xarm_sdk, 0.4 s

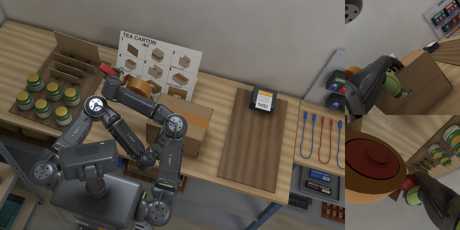R 597 132 316, 100 -3 -4, -2 45 -89, 0, tips 9 56 109, 20 35 77, 6 37 76, -8 25 75, -19 26 74. L 417 -174 178, 59 -17 -79, -76 23 -61, 71, tips 15 -4 124, 21 -89 125, 5 -91 125, -13 -91 122, -27 -89 109. Base. Camera -322 -288 1582, 51 10 -85, 29 -95 7
right.set_servo_cartesian([597.1, 131.8, 315.5, -92.7, 26.9, -93.1])
right.set_gripper_position(0)
right.move_thumb(9.2, 55.8, 108.9)
right.move_index(20.2, 35.2, 76.7)
right.move_middle(6.1, 37.1, 76.0)
right.move_ring(-8.1, 25.4, 74.5)
right.move_little(-18.9, 26.3, 73.7)
left.set_servo_cartesian([417.3, -174.5, 177.7, -142.3, 0.4, -106.4])
left.set_gripper_position(631)
left.move_thumb(15.2, -3.8, 124.2)
left.move_index(21.5, -89.2, 125.2)
left.move_middle(4.5, -90.9, 125.1)
left.move_ring(-12.6, -90.6, 121.7)
left.move_little(-27.1, -89.3, 109.1)
base.move(0.0, 0.0, 0.0)

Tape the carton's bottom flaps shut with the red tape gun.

right.set_servo_cartesian([597.1, 111.2, 317.9, -93.3, 26.0, -93.4])
right.move_thumb(11.5, 74.7, 95.3)
right.move_index(19.5, 32.7, 71.7)
right.move_middle(6.7, 34.9, 68.4)
right.move_ring(-8.3, 25.8, 70.3)
right.move_little(-17.3, 25.7, 68.6)
left.set_servo_cartesian([416.8, -173.8, 167.2, -144.6, 0.7, -106.5])
left.set_gripper_position(502)
left.move_thumb(15.2, -3.7, 124.2)
left.move_index(20.5, -85.3, 126.2)
left.move_middle(4.9, -75.1, 124.2)
left.move_ring(-12.6, -90.9, 121.8)
left.move_little(-27.1, -91.9, 108.6)
